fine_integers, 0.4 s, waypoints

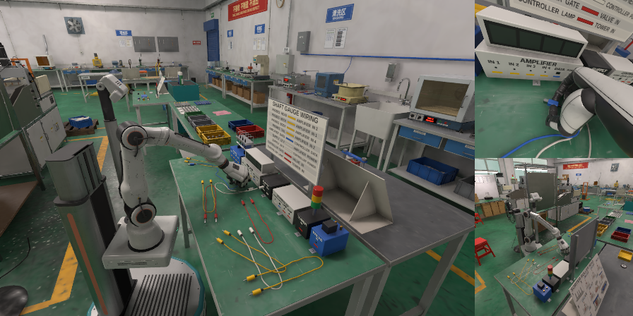R 531 304 817, 3 29 -96, 99 -13 0, 0, tips 25 51 153, 26 81 156, 9 62 95, -14 57 85, -30 57 76. Base. Camera 469 -904 1554, 4 91 -42, 100 -4 0
53138,30432,81653,-22002,-19307,-3232,0,2461,5057,15348,2582,8064,15597,937,6227,9482,-1358,5720,8492,-2985,5730,7616,0,0,0

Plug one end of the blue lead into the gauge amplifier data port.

53138,30432,82253,-22000,-19300,-3221,0,2568,6268,14851,2788,6956,14995,939,6328,8950,-1469,5961,8043,-3030,5883,7225,1,-1,0
